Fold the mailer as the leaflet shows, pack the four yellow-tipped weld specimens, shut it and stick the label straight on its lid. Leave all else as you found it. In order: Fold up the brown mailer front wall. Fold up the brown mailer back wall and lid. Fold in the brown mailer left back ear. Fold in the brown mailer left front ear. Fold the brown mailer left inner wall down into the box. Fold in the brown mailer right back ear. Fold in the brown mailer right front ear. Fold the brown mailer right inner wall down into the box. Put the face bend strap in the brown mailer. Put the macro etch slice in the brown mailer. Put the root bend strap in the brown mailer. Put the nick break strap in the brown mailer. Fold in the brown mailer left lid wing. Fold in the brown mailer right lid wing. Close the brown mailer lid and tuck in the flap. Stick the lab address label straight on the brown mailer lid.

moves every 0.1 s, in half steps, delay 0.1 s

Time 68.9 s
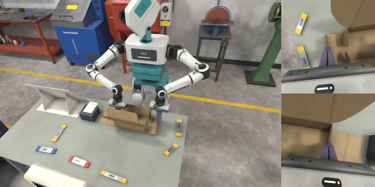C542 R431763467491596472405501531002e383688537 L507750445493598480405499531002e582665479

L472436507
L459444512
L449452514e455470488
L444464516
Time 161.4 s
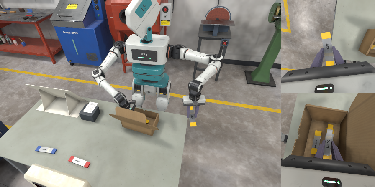C542 R473760453546587480461500408029e396693526 L560727439503600500401503511037e607659497

R499496502 L390504532502570510500e463496470
R499464502 L392512533500568509500e458500467
R500428500 L390516532500568509500
R498400499 L390516532500570509500
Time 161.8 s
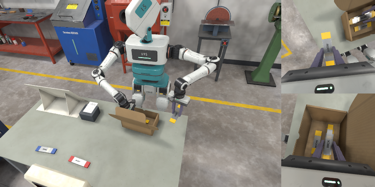C542 R473757453546587480461500408036e396692526 L536728447497600502420497560037e598659490

R491392505 L392516533499570511500
R453426524498502510500 L392516533498568510500
R413468543495504520500 L392518533496568509500
R394488552494504526500 L390518532495568511500e429506471
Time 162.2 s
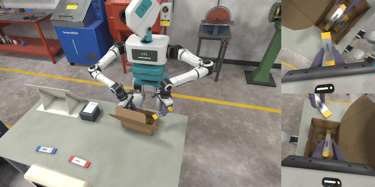C542 R468738455543588479461497408036e390682526 L512732454492600504462493592037e586661482

R391490553494504526500 L393516531495570511500
R391490553494504526500 L405514528494572513500
R390490555494504526500e444468567 L417518525491570514500
R390488555494504526500 L431540521493548510500
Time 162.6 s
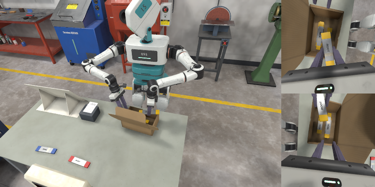C542 R445735466525593473459485410036e377676539 L489737461487599506515496599037e570664477

R391488553494504526500 L443564518497524505500
R391490553494504526500 L467582509
R391488553494504526500 L488586501
R391486553494504526500 L500570500
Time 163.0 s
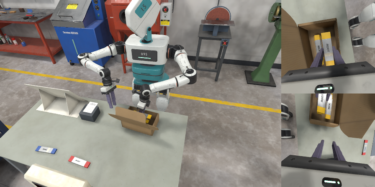C542 R421732478506594467460472413036e366671556 L477750465484598507539500592037e560671475

R402484545496504522540 L502550501500500500511
R453478500506504507540 L503524499
R510468450516506490540
R540464424520506481538
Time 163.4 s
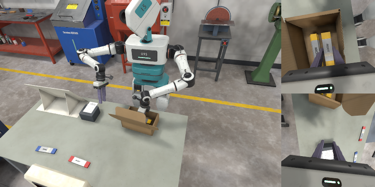C542 R403728486492594466462466414042e362669568 L477761465484598507539500592043e559677476

R545464422521506479500e542480405 L503496499
R542460425519506478500e547480409 L502464501
R542460425519504478500e555482411 L500430500e504476497
R541464426518506480500 L500400500e506450496
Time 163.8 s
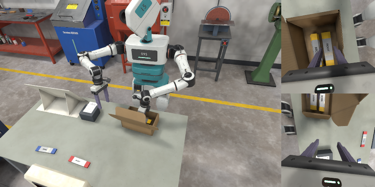C542 R411720469506598481454486412080e371665547 L477758465484598507539500592048e560675476

R537464425517506482500 L504394500500500500531
R534462432517506483500 L525414485500498500500
R530468441516506485500 L546450473500496500500
R525476452512504488500 L559466464501496503500
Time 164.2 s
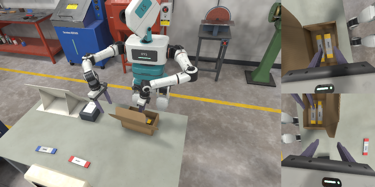C542 R420712454521598495450506413080e387661528 L479738464484598506538501593048e563665475

R513488473 L569462457501496503500
L566462458499494502500
L538478476
hold
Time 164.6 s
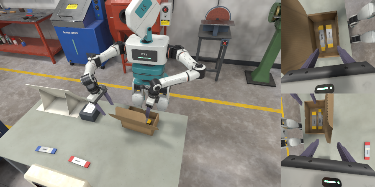C542 R424709447526596501450514415080e398659520 L493730455481598505535501594079e575663478

hold
R498500499 L500500500
L508494493
L532476469499498502500
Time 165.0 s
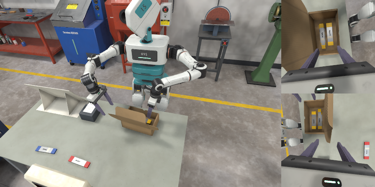C542 R423709447526597500450514415080e398659520 L494729454481598505534501594079e576663478

L551458442500494504500
L545452424500494504500
L525454414500494504500
L507454409498494504500
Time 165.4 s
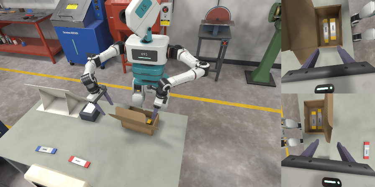C542 R423709447526597500449513415080e398659520 L503722443479598505531502595079e580661480

L501456408499494502500
L500460414499494502500
L499466427
L501478452497496501500
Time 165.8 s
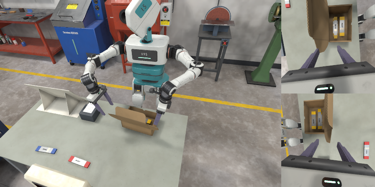C542 R423709447526597500449513415080e398659520 L503712423476597504527502596079e568658477

L500490476
hold
L499500497
hold
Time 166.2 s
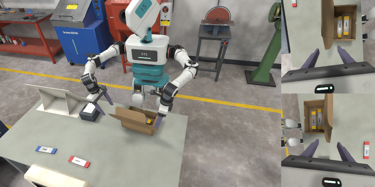C542 R423709447526597500449513415080e398659520 L504709417475597503525503597079e561656476

hold
R509532500500502500500 L491532500
R518564500 L484564501500502500500
R520580500 L480578500
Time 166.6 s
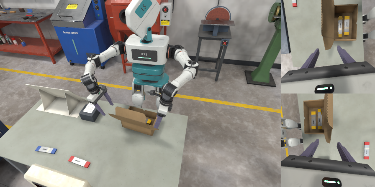C542 R424711447526597500449513415080e397660521 L503711417475597503525504597079e561657476

R519572502501502498460 L482570500500502500460
R515542509501502498460 L491540509506500496460
R510510516503500499460 L501510516513498495460
R508494517503498499500 L507494519516498494500
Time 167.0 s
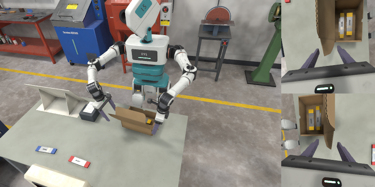C542 R428725448527596500448514416080e395668521 L500725417477597505526501596079e559664475

R508492517503498499460 L509494519517498492460
R509492519503500499460 L507494519518498491460
R507494519504500497460 L508494517517498492500
R506496511 L506496511511498496500
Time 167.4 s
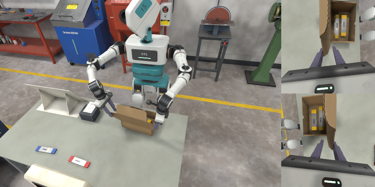C542 R430724452527596502449516416040e393668523 L501724421482597517524488596039e551663475

R504498506502502501500 L502500505503496499500
R507498508498514504500 L503500508496486498500
R509500513495526506500 L504502511490474498500
R512498517494532508500 L504502515487466499500e592488506
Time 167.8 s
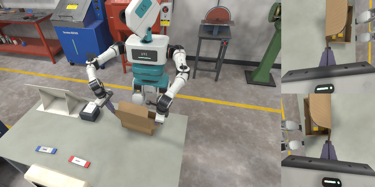C542 R431723454527596501445517418002e391668524 L502723424483596520520483597002e551663475

R514500518491536509500 L504502520487462499500
R519500520490548511500 L503502526485450500500
R526502525489560510500 L502504534482438500500
R530504525486566511500 L500506538482432505500
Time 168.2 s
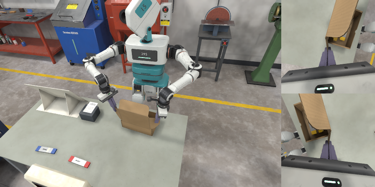C542 R434723458519597488423507437001e384667531 L503723429479598506491492599002e571661477

R532506522485568508500 L496508536481432507500
R532508517484568506500 L493510534483432508500
R533508513483568503500e520488481 L489512532486434511500
R532510511482568500500e531492471 L487512532487434514500
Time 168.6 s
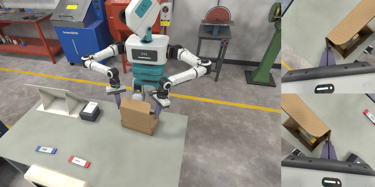C542 R440724464502595470402497483001e382665533 L502724437478596481444503583002e585659482

R532510506483568499500e545498461 L485514528488434516500
R532510502482568496500e547504460 L482514525490432517500
R530514503478562496500 L483518523486440520500
R522522510470538503500 L494526522475464521500
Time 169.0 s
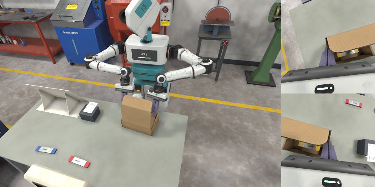C542 R447726466484590459406499534001e390664525 L499726443482590461411501545002e585658482

R513530519461512513500 L505534522462488520500
R510534522458502518500 L510540522458498518500
R509530519466502515500e540516477 L509536519465500514528e512534503
R506518511481500509500e527500484 L504524511482500509500e508530506
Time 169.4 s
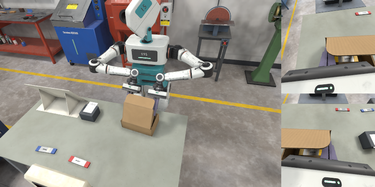C542 R451732469470572438412505548001e398669520 L499731448475572435405495531002e589667483

L501510503
hold
L498504499503502499500
hold
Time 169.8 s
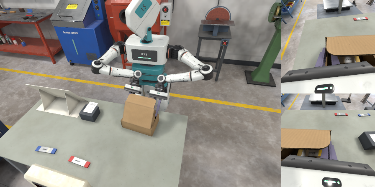C542 R452734471468566432412506547001e401669518 L500734449472565429405494532029e590671484

L502492505504502495500
L512464526517512483500
L524436544528526473538
L540438537531540472500
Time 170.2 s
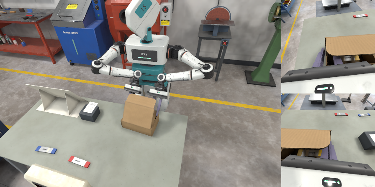C542 R452734471468566432412506547001e401669518 L501731452473570434406498535030e591667485

L552454516527552475500
L557464500524560482500
L553464496519562487500
L541458497513562491500
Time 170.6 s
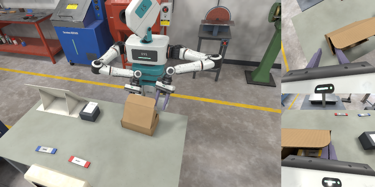C542 R452734471468566432412506547001e401669518 L511720456469586460425503566067e606658496

L528452497507566490500e514486518
L506442492493568486500
L484432488482570483500
L458436491478570481500
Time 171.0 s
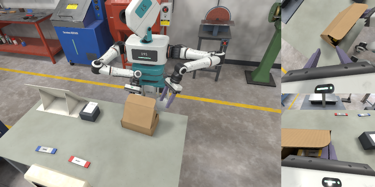C542 R452734471468566432412506547001e401669518 L517709455462590480465505593068e610655501

L439450498478568481500
L423478508483556483500
L410504518491544487500
L403518523494538489500e416480454
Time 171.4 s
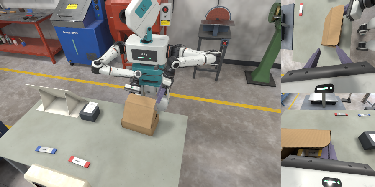C542 R452734471468565432412506547001e401669518 L505698455466593485514521597068e597648491

L405520524495534491500e412480461
L437524517496522494500
L479530508
L500530500
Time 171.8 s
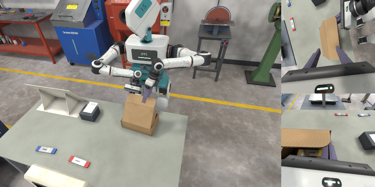C542 R452734471468565432412506547001e401669518 L486702459470595490539522589068e580645483

L503526499
L502518501
L502510501
L500504500
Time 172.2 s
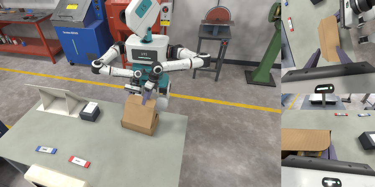C542 R452734471468565432412506547001e401669518 L486708460470595489539523589068e580647483

hold
hold
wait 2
L499502497
hold
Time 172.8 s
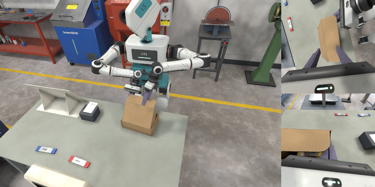C542 R452734471468565432412506547001e401669518 L486708460470595489539522589068e580647483

hold
R501502498500500500528
hold
hold
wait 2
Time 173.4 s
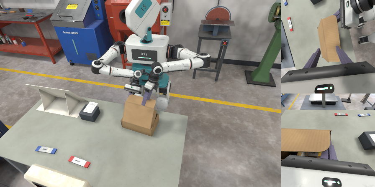C542 R452734471468565432412506547007e401669518 L486708460470595489539522589068e580648482

hold
R499496502503500499500
R507468519519490498500
R513434544541476497500
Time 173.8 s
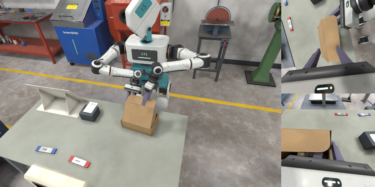C542 R452733471469568433412505547029e401669518 L486708460469595490539522589068e580648482

R488428558548468492500
R451438563546466482500
R424448564542466476500 L504530511
R424454568540464472500 L507540514
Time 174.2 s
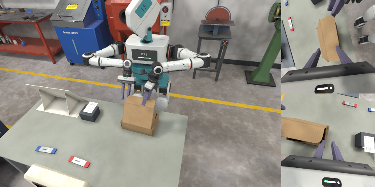C542 R446720484489588455403500525029e385659530 L486709459470595489539522589067e580647483

R451468548527474480500 L508546515
R481486518 L507550512
R497498501503498499500 L504550506
L502552501
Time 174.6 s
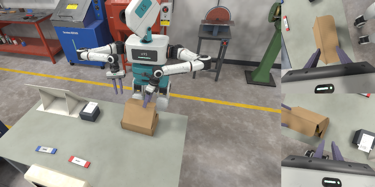C542 R438715492505595468401509511029e369659551 L488718463469595489539523589068e582651482

L498550495
L497548488
L492546479e490514493
L490544475
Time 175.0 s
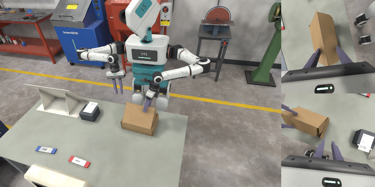C542 R438715492505595468401509511029e369659551 L487729461469595490539522589068e582656481

L491542481
L496540489
L500534500
L504530511
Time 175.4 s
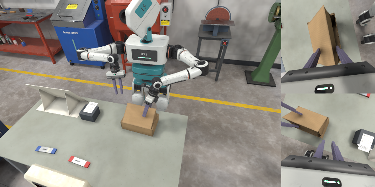C542 R438715492505595468401509511029e369659551 L486737458469595489539523589068e579659480

L506522511
L505516509
hold
hold
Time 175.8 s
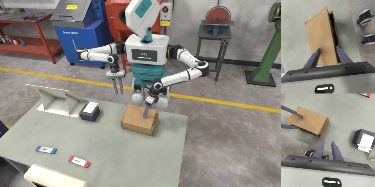C542 R438715492505595468401509511029e369659551 L486740460469594488539524589069e580661480

hold
hold
L507504514504498500511
L510504527505494498500
L513502535505492498500
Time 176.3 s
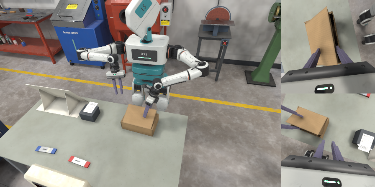C542 R438715492505595468401509511029e369659551 L487740460468594488538524589069e581661480

L510498531505494498500
L505498522505496498500
L501502512
L500518509
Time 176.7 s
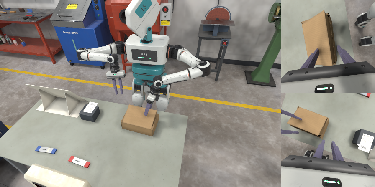C542 R438715492505595468401509511029e369659551 L489740466470595489534521591080e582661481

L504536511
L502546510
L501544507
L500528504e495508497
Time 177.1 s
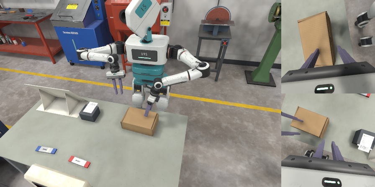C542 R438715492505595468401509511029e369659551 L489745467470595489534521592080e582663480

L501510503e498500499
L501484503e502488501
L501456503e507476503
L498438499e505470504
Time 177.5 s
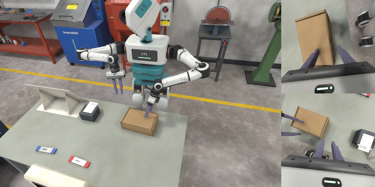C542 R438715492505595468401509511029e369659551 L489746468470595489534521592080e582663480

L500442500e506474505
L501460498e505482504
L499478497
hold
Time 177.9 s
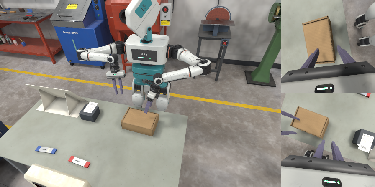C542 R438715492505595468401509511029e369659551 L489735468470595490534521592080e583658481

hold
hold
R465516513490514484500
R431532525479528466500
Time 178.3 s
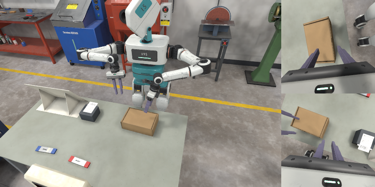C542 R438715492505595468401509511029e369659551 L489734468470595490534521592080e583657481

R414536533474532457500
R419532533474532457500
R421532532478530457500
R419532531481528456500
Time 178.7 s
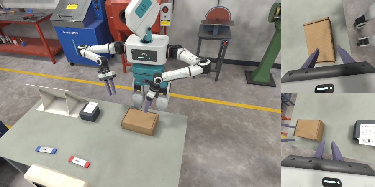C542 R422722498522583449413540528029e360668591 L489734468470595490534521592080e583658481

R421528527483524457500
R428524526484522459500e540496598 L500500500e500498500
R432522523486520460500e533510571
R433520521487516461500e529524551 Le500500500
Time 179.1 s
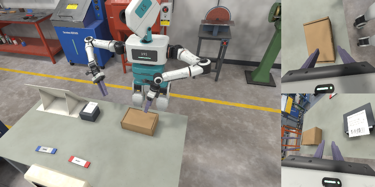C542 R405728505535566434437569535029e368666621 L489734468470595490534521592080e583657481

R434522524487514461500
R432524528487514456500
R426526531488514450500
R433520526486512449500e507554499
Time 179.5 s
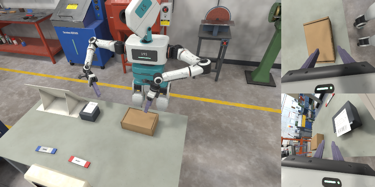C542 R390733510544547423466588533029e374674630 L489734468470595490534521592080e583657481

R449514520488508450500e497544483
R458512518492506456500e476500462
R462514515495504473500e460460444
R468516507497502488500e458452434
